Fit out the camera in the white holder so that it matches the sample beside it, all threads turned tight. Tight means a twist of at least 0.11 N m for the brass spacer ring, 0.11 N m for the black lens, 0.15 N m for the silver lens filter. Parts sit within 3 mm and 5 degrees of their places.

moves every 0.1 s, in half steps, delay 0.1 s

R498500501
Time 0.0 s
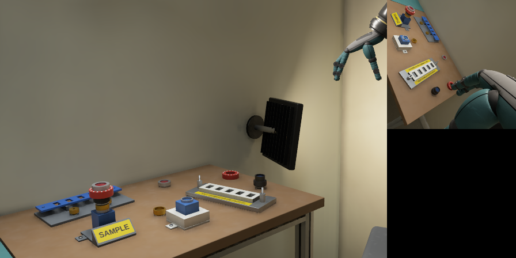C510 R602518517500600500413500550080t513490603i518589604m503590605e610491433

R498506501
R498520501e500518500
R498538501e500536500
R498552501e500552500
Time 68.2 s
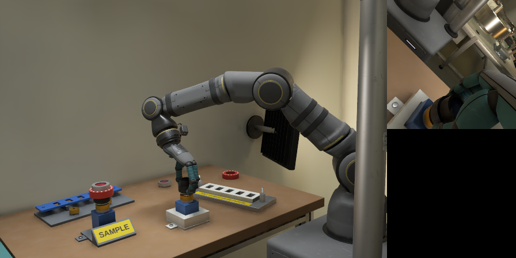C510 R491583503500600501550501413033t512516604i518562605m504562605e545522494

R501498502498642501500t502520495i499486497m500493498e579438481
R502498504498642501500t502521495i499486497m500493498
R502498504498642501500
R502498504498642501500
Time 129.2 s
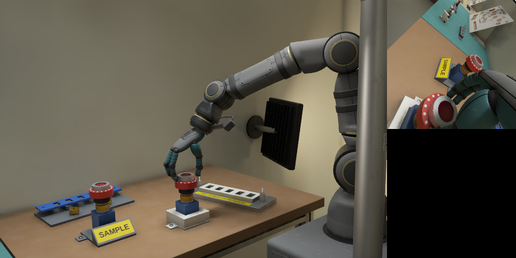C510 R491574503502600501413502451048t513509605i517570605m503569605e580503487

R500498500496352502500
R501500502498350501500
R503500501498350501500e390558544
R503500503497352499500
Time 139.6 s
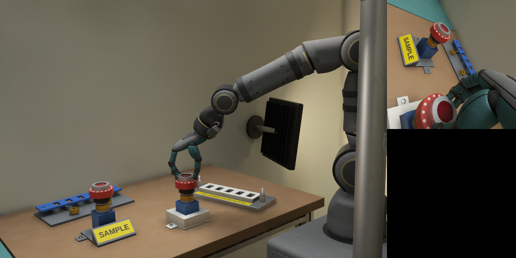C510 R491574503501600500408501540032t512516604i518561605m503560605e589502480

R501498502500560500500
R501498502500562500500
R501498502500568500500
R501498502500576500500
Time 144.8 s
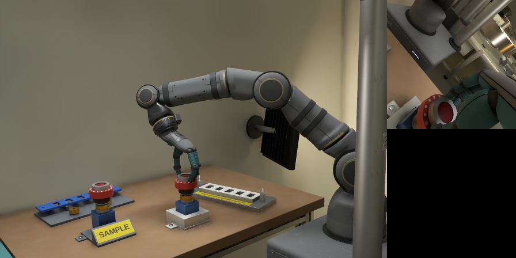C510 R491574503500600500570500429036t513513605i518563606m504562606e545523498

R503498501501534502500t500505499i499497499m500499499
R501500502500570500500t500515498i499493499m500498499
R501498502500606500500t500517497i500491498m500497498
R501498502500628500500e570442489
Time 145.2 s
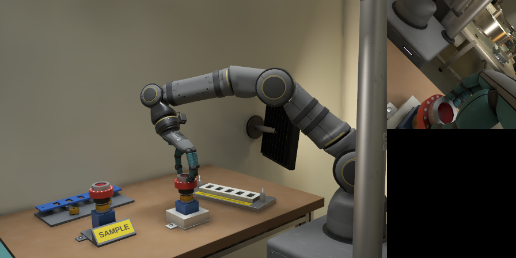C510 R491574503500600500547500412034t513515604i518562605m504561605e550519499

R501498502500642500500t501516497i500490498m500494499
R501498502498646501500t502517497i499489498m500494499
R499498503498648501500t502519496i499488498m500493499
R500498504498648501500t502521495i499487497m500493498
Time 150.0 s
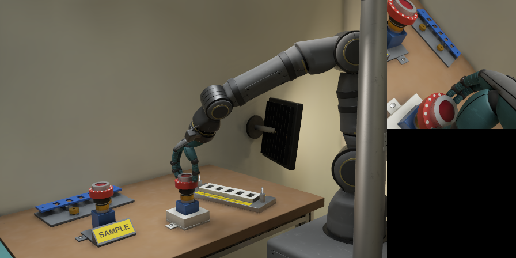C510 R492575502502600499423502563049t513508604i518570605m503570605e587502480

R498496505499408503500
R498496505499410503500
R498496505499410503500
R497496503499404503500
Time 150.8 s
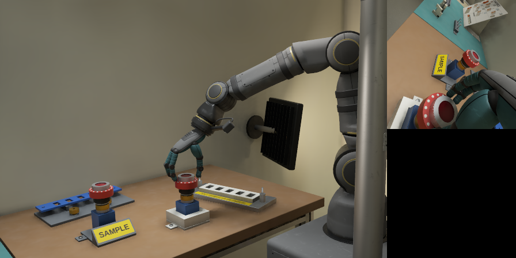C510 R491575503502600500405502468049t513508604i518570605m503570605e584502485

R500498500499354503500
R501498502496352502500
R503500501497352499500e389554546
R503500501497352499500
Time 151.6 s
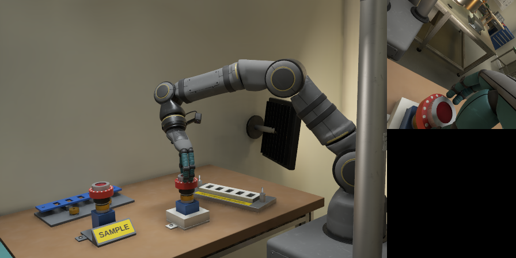C510 R491574502499600500543501410042t513512605i518567605m503567605e550518498

R501500502499430498500t500504500i500495500m500495500
Rt500504500i500495500m500495500
Rt500501500i500495500m500495500
R503498501500516500500i500499500m500499500
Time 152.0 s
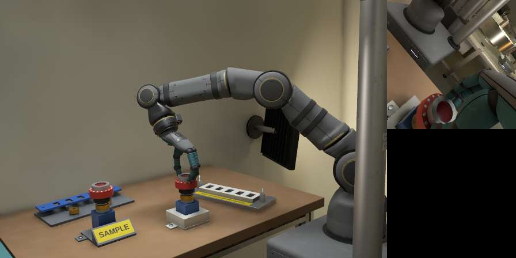C510 R491574502500600500568500427035t513514605i518563606m503562606e546523498

R501500502500550500500t500513498i499492499m501497499
R502500504500586500500t502526493i499485496m501493497
R502500504500614500500t503533489i499479494m501490497
R501498502500630500500m500490497e577438482
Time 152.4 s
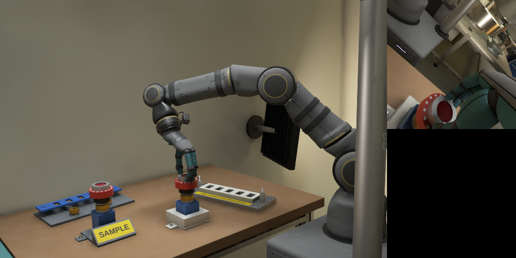C510 R491575503500600500538500407032t512517604i518562605m504561605e551518499

R501498502500640500500t505532489i499478493m500489497
R501498502500644500500
R501498502498644501500
R502498504498642501500
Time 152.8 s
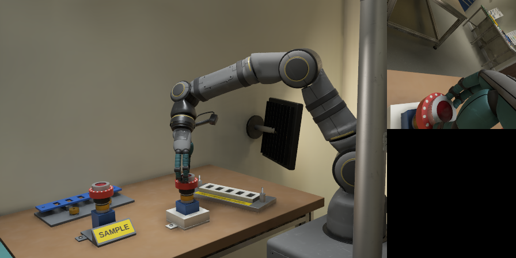C510 R491574503501600501462501407031t511517604i519561605m503560605e565508494

R503500503501640502500
R503500503501630502500
R503498501501616502500
R501498502499598503500
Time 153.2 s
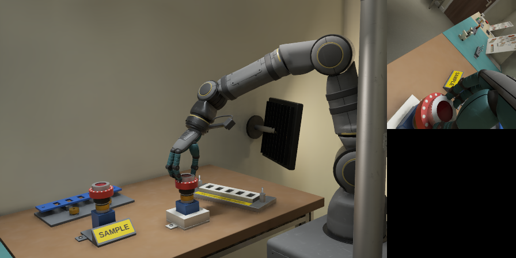C510 R491575503501600500410501456031t511517604i519561605m503560605e581503486

R500498500499582503500t506532488
R500498500501570502500
R500498500501564502500
R500498500500560500500
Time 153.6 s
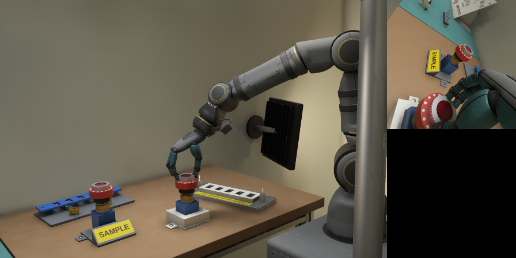C510 R491574503500600500400500498031t512517604i519561605m503560605e587502483

R500498500500558500500
R500498500502556499500
R500498500503556501500
R500498500503554501500
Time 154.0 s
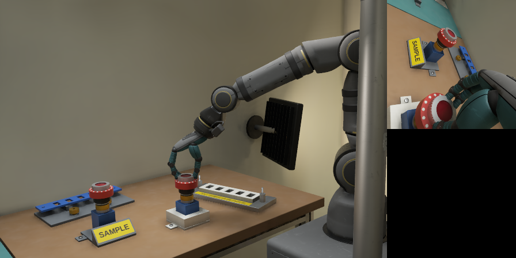C510 R491574503500600499404501529031t512517604i519561605m503560605e589502481

R500500500501554502500
R499500503500556500500t506532488i498477493
R499498503500556500500
R499498503502560499500
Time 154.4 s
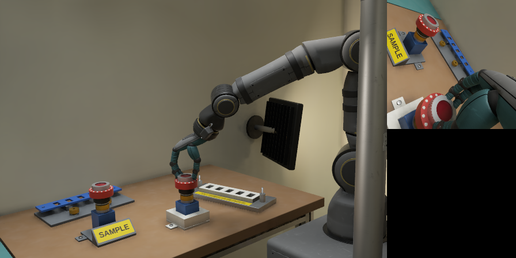C510 R491575503500600499415500553031t513517604i519562605m503560605e589502480

R500498500502564499500
R500500500502574499500
R499500503502584499500
R499500503502594499500
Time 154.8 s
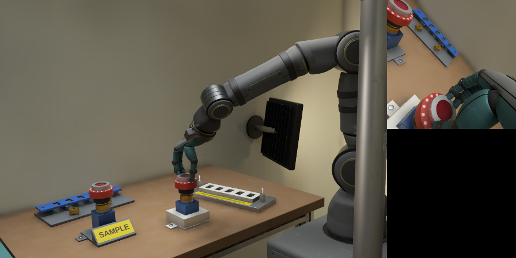C510 R492575503500600499445501583031t514517604i519562606m503560605e583502482

R499500503502600499500
R498498501502600499500
R500498500502596499500
R501500502502590499500
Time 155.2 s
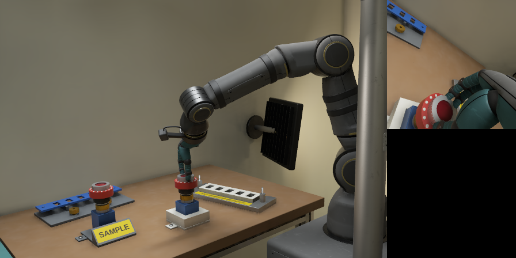C510 R491574503500600499495501600031t511517604i519562606m503560605e571505486

R501500502502588499500
R501500502502586499500t509532488
R501498502500584500500
R501498502500570500500t512532488i497477492
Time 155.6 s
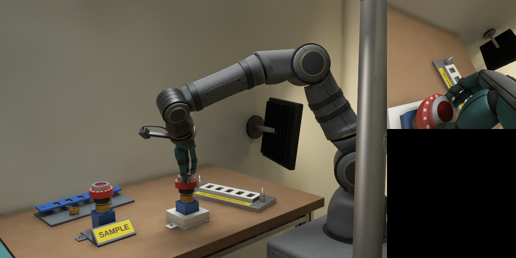C510 R491575503499600500541500591030t508518604i520561606m503560605e559510488

R501498502499546498500
Rt515532488
hold
Rt517532488
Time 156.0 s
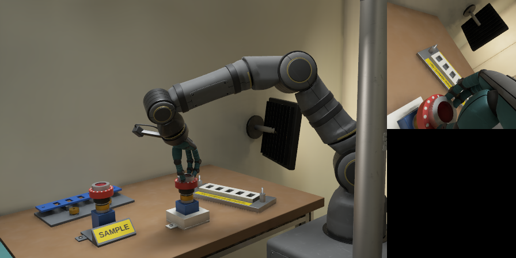C510 R491575503500600500557500582030t506518604i519561605m503560605e555513488

hold
Rt514525493i498483495m500492498
R501498502500498500500t505509499i499494499m500497499
R501498502500492500500t499500500i500501500m500501500
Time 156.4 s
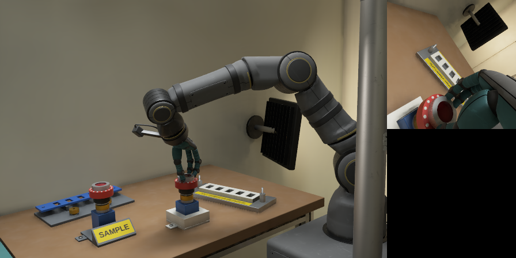C510 R491575503500600500557500582031t507517604i520561606m503560605e555513488

R501498502500488500500t500499500
R503498501500484500500t501499500i500502500m500502500
R501498502498484501500t501498500i500502500m500502500
R501494502498482501500t501496500i500504500m500504500
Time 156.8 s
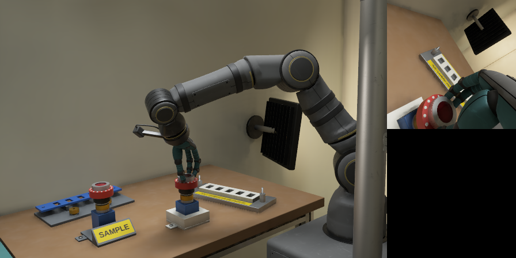C510 R491574503500600500550500586036t506515604i520564606m503563606e557512488

R502472504500474500500t503491500i499509500m500509500
R503446501500464500500t505497500i499503500m500504500
R509414492500452500500t505495500i499506499m500507499
R521398478500444500500t503498500
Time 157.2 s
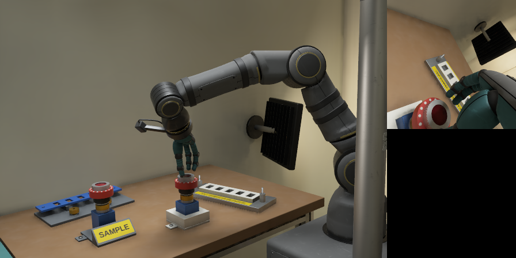C510 R492568502500600500535500594047t511509604i519570606m503569605e562509487

R538406453500446500500t502492500i499509500m500509500
R554426435500456500500t501492500
R555452430500468500500i499504500
R547470442500480500500
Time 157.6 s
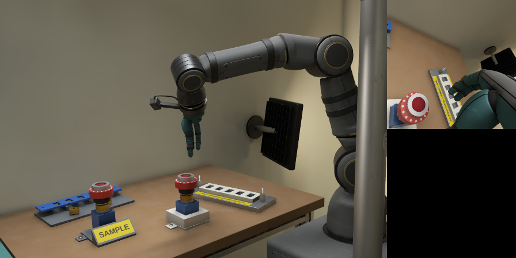C510 R498555494500600500509500600064t512501604i518578605m503578605e576503482

R530484465
R517492484
R507496495
hold
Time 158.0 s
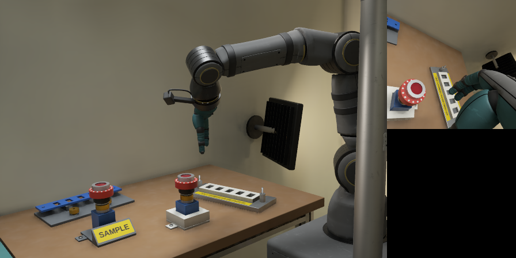C510 R502553489500600500504500600065t512500604i517578605m503578605e580503481

hold
hold
hold
hold
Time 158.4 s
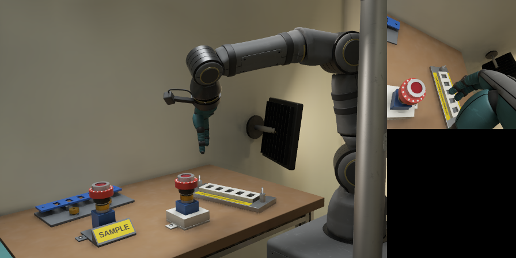C510 R502553489500600500504500600065t512500604i517578605m503578605e580503481

hold
hold
hold
hold
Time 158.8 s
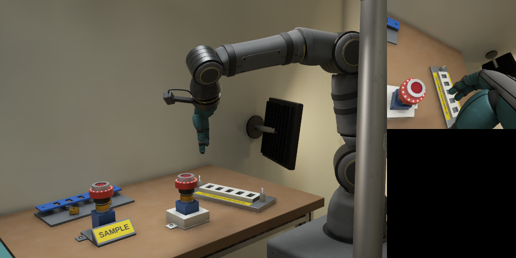C510 R502553489500600500504500600065t512500604i517578605m503578605e580503481

done
